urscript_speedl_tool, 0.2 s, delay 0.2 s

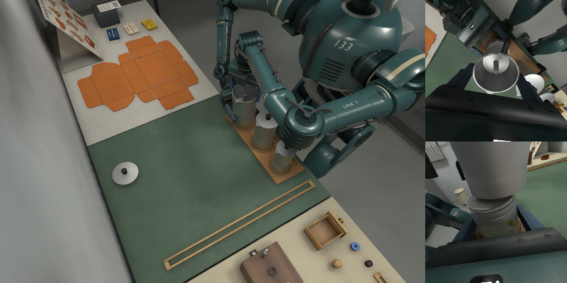R 125 848 727, 40 25 -88, -91 0 -42, 85. L 113 702 704, 4 100 6, 85 0 -52, 91. Base. Camera 1674, 0 82 58, 100 0 0

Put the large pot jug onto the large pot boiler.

speedl(in_tool([0.000, 0.000, 0.000, 0.00, 0.00, 0.00]), a=5) # right
rq_move(80) # right
speedl(in_tool([0.002, 0.002, 0.017, 0.00, 0.00, 0.00]), a=5) # left
rq_move(67) # left
set_base([0.000, 0.000, 0.00])
